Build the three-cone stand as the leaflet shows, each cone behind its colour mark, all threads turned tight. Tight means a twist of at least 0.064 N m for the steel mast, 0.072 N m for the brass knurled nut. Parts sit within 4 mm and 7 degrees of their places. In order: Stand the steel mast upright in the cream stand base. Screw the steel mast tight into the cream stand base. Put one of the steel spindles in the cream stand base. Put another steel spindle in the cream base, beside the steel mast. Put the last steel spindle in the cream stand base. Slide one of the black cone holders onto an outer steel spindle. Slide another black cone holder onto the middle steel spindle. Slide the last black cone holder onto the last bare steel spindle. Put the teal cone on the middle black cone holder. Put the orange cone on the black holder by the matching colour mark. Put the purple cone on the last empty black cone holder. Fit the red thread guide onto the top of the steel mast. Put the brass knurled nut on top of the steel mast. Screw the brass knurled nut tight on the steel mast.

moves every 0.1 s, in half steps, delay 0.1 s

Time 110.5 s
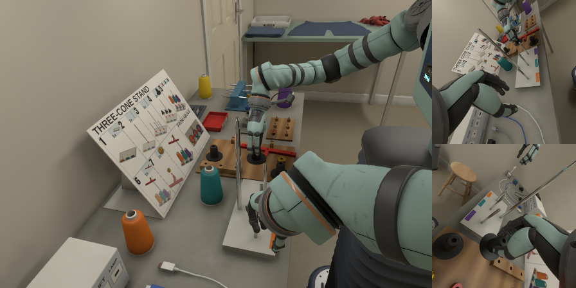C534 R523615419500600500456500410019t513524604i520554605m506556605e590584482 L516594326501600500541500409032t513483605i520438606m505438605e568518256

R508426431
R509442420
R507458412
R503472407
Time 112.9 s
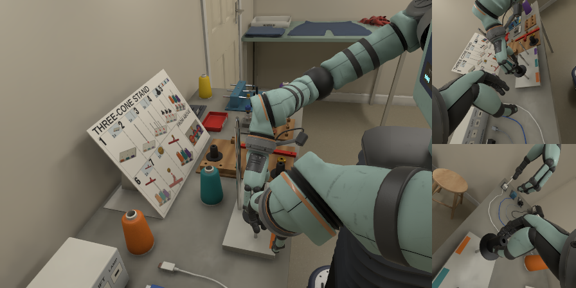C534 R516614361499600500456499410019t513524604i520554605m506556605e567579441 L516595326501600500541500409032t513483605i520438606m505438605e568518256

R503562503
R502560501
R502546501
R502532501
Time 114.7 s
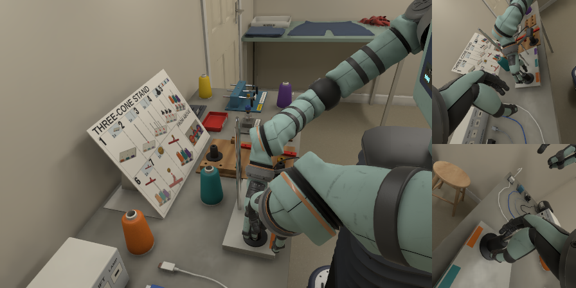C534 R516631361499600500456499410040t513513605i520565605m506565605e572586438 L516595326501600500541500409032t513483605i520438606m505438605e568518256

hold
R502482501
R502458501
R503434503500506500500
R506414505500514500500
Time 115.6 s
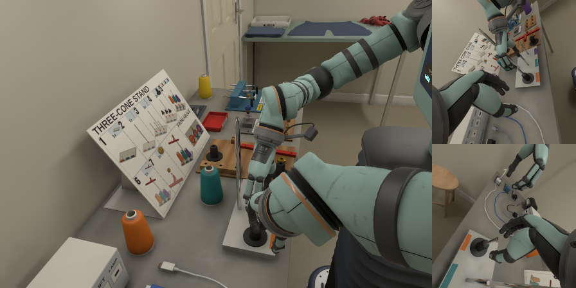C534 R520608367499600500442499419040t513513605i520565605m505566605e569581446 L516595326501600500541500409032t513483605i520438606m505438605e568518256

R558486589500518500500
R557502591499514498500
R551516593501512498500
R547526592501512498500
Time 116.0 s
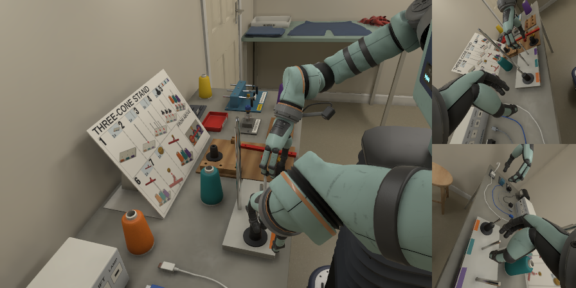C534 R531606385498600499432498427040t513513605i520565605m505566605e577584464 L516594326501600500541500409032t513483605i520438606m505438605e568518256

R542534592501510498500
R538542591501510498500
R529548589501510498500
R520552586499510498500
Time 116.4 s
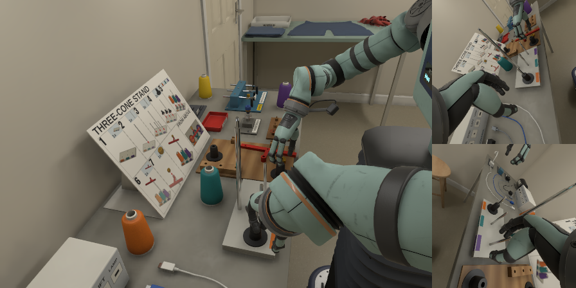C534 R539614405499600500426499433040t513513605i520565605m505566605e593587481 L516595326501600500541500409032t513483605i520438606m505438605e568518256

R512548574500508500500
R504540555502506499500
R500526534502504499500
R500510515
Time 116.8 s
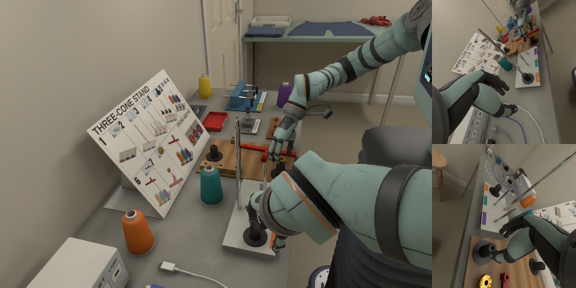C534 R541624419500600500423499437040t513513605i520565605m505566605e607588489 L516594326501600500541500409032t513483605i520438606m505438605e568518256

hold
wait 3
R502498499
hold
R502498499
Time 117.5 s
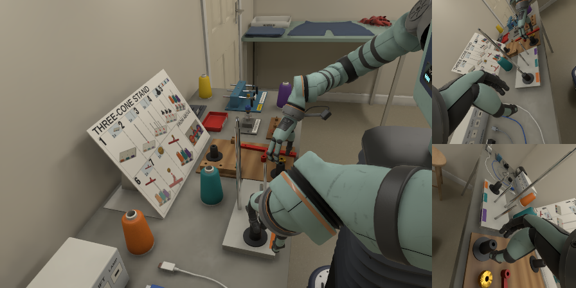C534 R541625420500600500422500437040t513513605i520565605m505566605e608588490 L516595326501600500541500409032t513483605i520438606m505438605e568518256

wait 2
R502516499
R502532499
R502536501
R502530501
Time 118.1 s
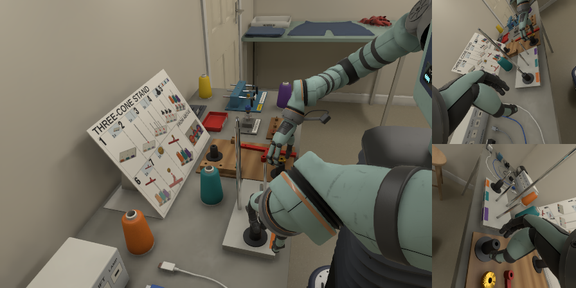C534 R541629420500600500422500437040t513513605i520565605m505566605e609590489 L516595326501600500541500409032t513483605i520438606m505438605e568518256

R502516501
hold
hold
Rt500503500i500497500m500497500
Rt500506500i500495500m500495500
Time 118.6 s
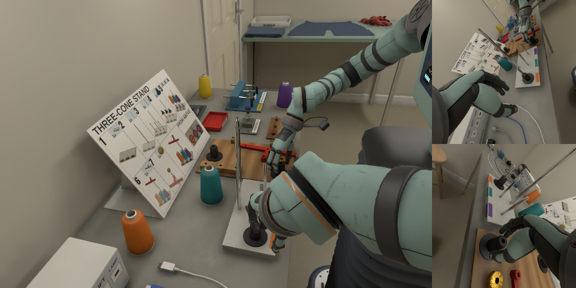C534 R541634420500600500422500437040t513513605i520565605m505566605e610591487 L516595326501600500541500409032t513483605i520438606m505438605e568518256

Ri500495500
Rt500505500i500495500m500495500
Rt500505500i500495500m500495500
Rt500505500i500495500m500495500
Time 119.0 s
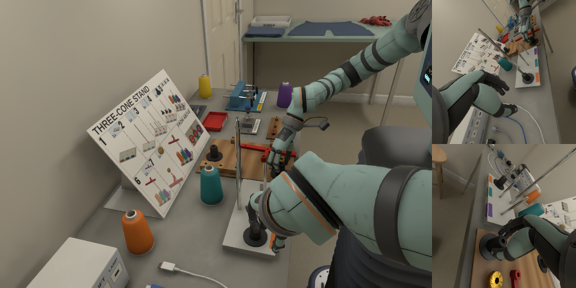C534 R541634420500600500422500437029t513519605i520560605m505560605e610591488 L516595326501600500541500409032t513483605i520438606m505438605e568518256

Rt500505500i500494500m500495500
Rt500505500i500494500m500495500
Rt499500500i499499500m500495500
Rt500505498i499498499m500499499
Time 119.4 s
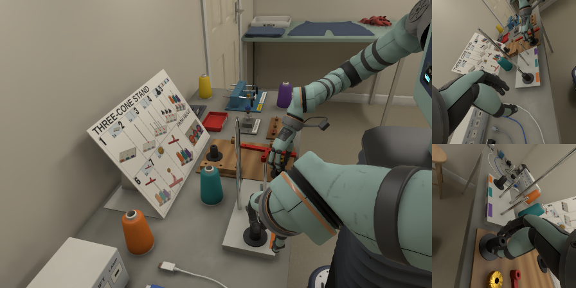C534 R541633420500600500422500437021t513522605i521555606m505555606e610591488 L516595326501600500541500409032t513483605i520438606m505438605e568518256

Rt501510497i499497498m500498498
Rt501512497i499495499
R502494499t500508498i499496499
R503478495
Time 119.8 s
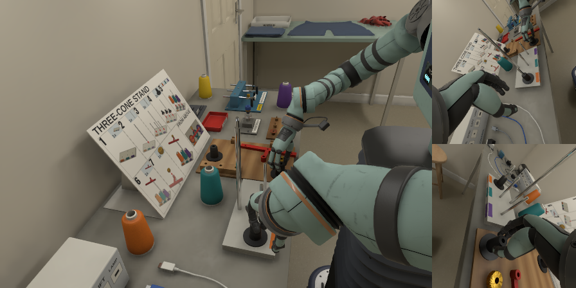C534 R541633420500600500422500437020t513523604i520555606m505555605e610591488 L516595326501600500541500409032t513483605i520438606m505438605e568518256

R503456489m500497499
R503436474
R502424458
R498420446
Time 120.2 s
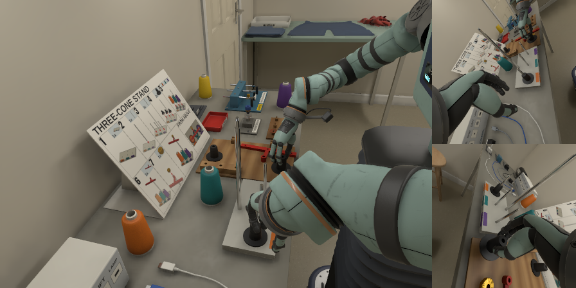C534 R541623416500600500422500437020t513523604i520555605m505555605e606589488 L516594326501600500541500409032t513483605i520438606m505438605e568518256

R495420441t501508498i500495499m500496499
R487426435t501509498i500494499
R477434430t501510497i499494498e421480445
R463452426i499494498
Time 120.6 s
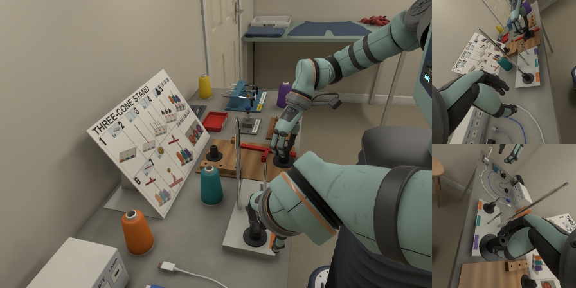C534 R538607402500600500422500437019t513523604i520555606m505555605e591585481 L516595326501600500541500409032t513483605i520438606m505438605e568518256

R450472425m500496498
R446490431
R447504441498502501500
R456510457
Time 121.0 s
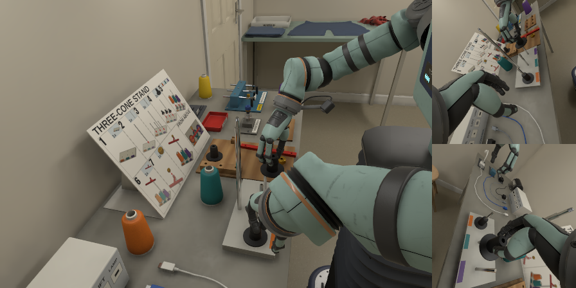C534 R527602386501600500422501437019t513523604i520555605m505555605e576581466 L516595326501600500541500409032t513483605i520438606m505438605e568518256

R469508472
R485504486
hold
hold
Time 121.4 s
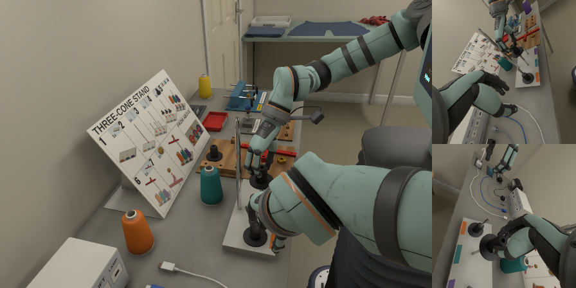C534 R521604380501600500422500437019t513523604i520555605m505555605e572580458 L516595326501600500541500409032t513483605i520438606m505438605e568518256

hold
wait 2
R501498504
hold
hold
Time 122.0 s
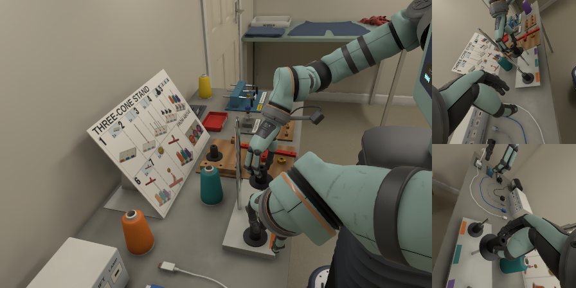C534 R521605380500600500422500438019t513523604i520555605m505555605e572581459 L516595326501600500541500409032t513483605i520438606m505438605e568518256

hold
R504502501496500499500
R504508501494500500500
R504508501
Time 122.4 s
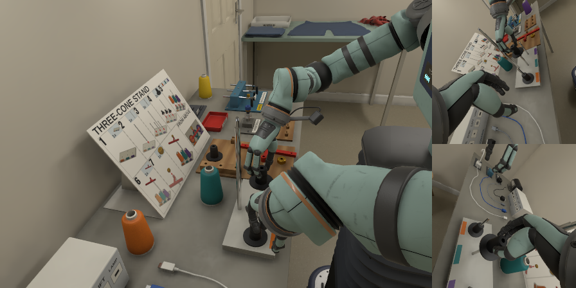C534 R521605380500600498422499438019t513523604i520555605m505555605e572581459 L516595326501600500541500409032t513483605i520438606m505438605e568518256

R504510501498500501500t502510498m500496499
R502524501
R502542501
R502554501
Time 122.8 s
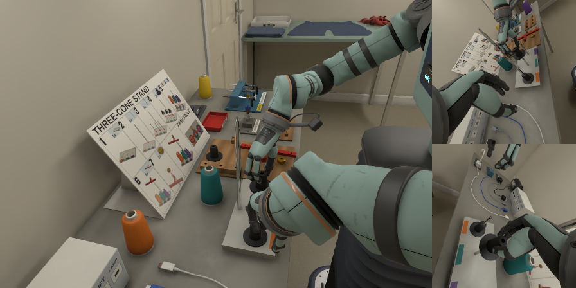C534 R521610380500600496422498438019t513523604i520555605m505555605e575584459 L516595326501600500541500409032t513483605i520438606m505438605e568518256

R502560501
R502562501
R502560501
R502548501
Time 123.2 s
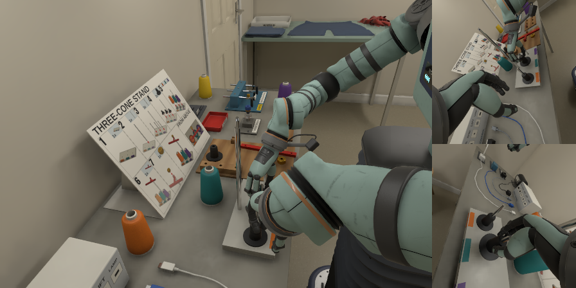C534 R521624380500600497422498438019t513523604i520555605m505555605e579589458 L516595326501600500541500409032t513483605i520438606m505438605e568518256

R504532501
R504516501
hold
hold
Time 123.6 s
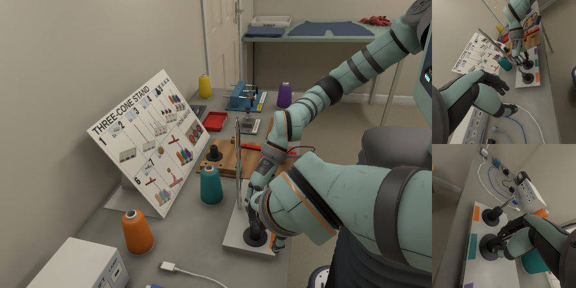C534 R521631380500600496422498438019t513523604i520555605m505555605e582592457 L516594326501600500541500409032t513483605i520438606m505438605e568518256

hold
Rt501508498i499495499m500497499
Rt500503500i500498500m500499500
Rt500499500i500501500m500501500
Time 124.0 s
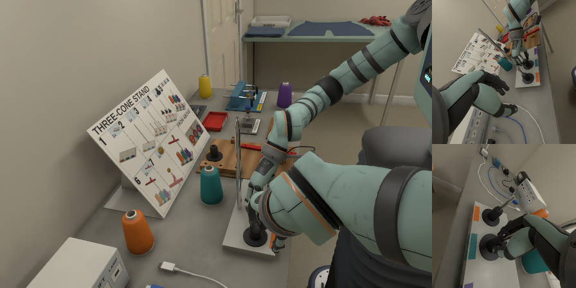C534 R521631380500600496422498438019t514523604i520555605m505555605e582592457 L516595326501600500541500409032t513483605i520438606m505438605e568518256

Rt500499500i500501500
Rt500498500i500502500m500502500
Rt500498500i500503500m500503500
Rt500494500i500506500m500506500
R502496501t500492500i500508500m500508500
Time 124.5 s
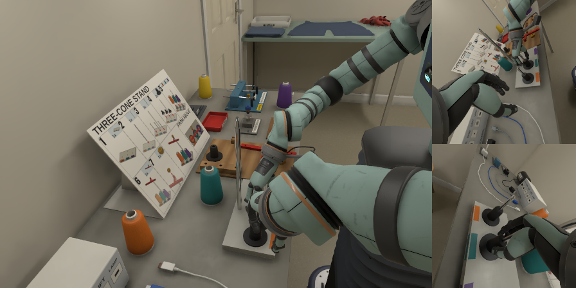C534 R521631380500600497422498438024t513521605i520557606m505557605e582592457 L516595326501600500541500409032t513483605i520438606m505438605e568518256

Rm500507500
hold
hold
hold
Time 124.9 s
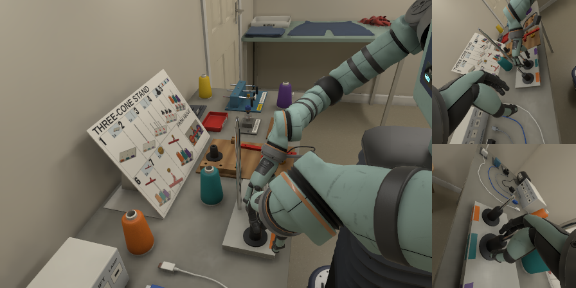C534 R521631380500600497422498438040t513513605i520565606m505565605e582592457 L516595326501600500541500409032t513483605i520438606m505438605e568518256

R501492502
R502470501
R502446501
R506420505
R510404512
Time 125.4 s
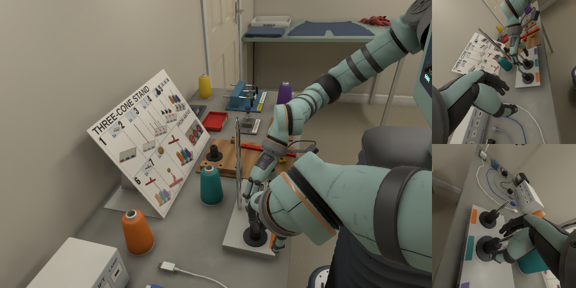C534 R521625380500600496422498438040t513513605i520565606m505566605e580590458 L516595326501600500541500409032t513483605i520438606m505438605e568518256

R519416528
R525438547502498499500
R516468573e519488555
R499494592502500499500
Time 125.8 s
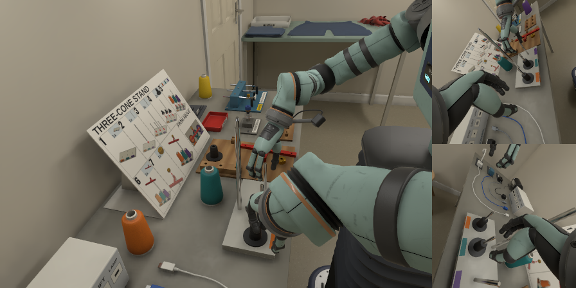C534 R525608386500600497422498437040t513513605i520565606m505566605e577584465 L516595326501600500541500409032t513483605i520438606m505438605e568518256

R480512598
R464520596502500499500
R454524591
R447526587502500499500
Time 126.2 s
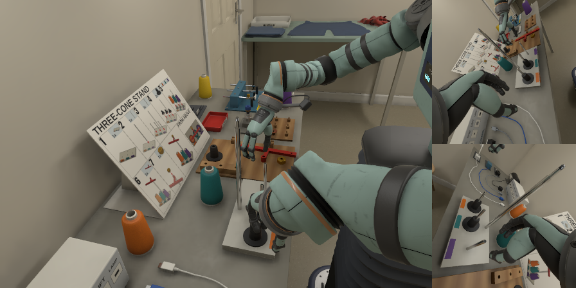C534 R520610407500600498422499437040t513513605i520565606m505566605e584582477 L516594326501600500541500409032t513483605i520438606m505438605e568518256

R444524584
R441524583
R439526581
R438526579502500501500
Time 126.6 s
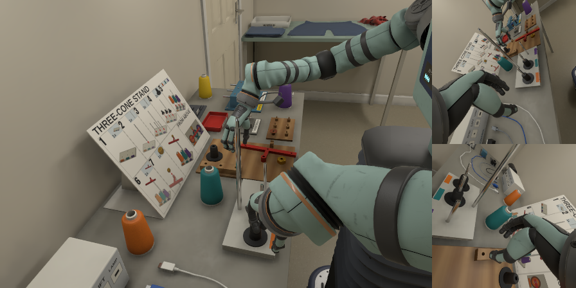C534 R508616425501600498422500437040t513513605i520565606m505566605e585580481 L516595326501600500541500409032t513483605i520438606m505438605e568518256

R442526576
R447528573
R457524557
R471518542
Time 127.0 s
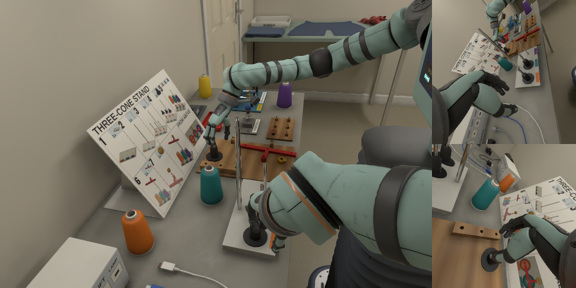C534 R494622442501600499423500437040t513513605i520565606m505566605e581577478 L516595326501600500541500409032t513483605i520438606m505438605e568518256

R485508521
hold
hold
hold
